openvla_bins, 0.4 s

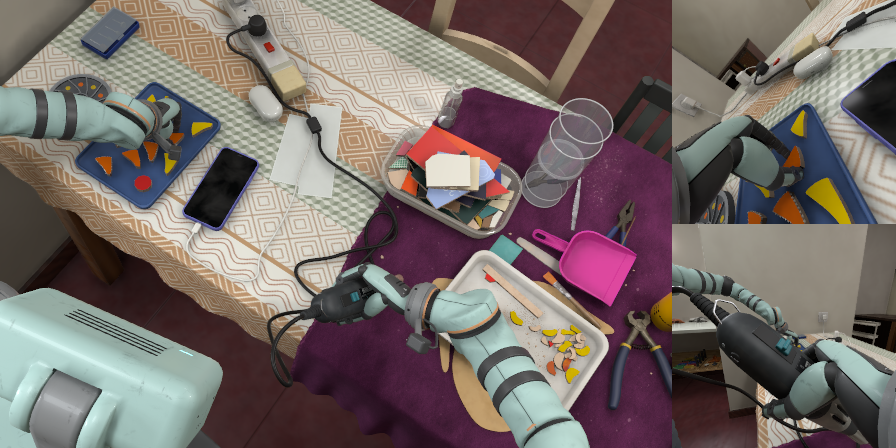R -1 112 1063, -80 41 44, -37 -91 17, 14, tips 9 14 106, 16 45 102, 4 36 93. L -293 -158 1325, -7 44 90, -30 85 -44, 8, tips 14 -25 105, 13 -53 106, 5 -37 57. Base. Camera 1155, 7 -44 -90

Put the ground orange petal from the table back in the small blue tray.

128 128 128 128 128 128 1 128 128 128 128 128 128 128 128 128 128 128 128 128 128 128 38 128 132 129 128 123 129 128 128 128 128 128 128
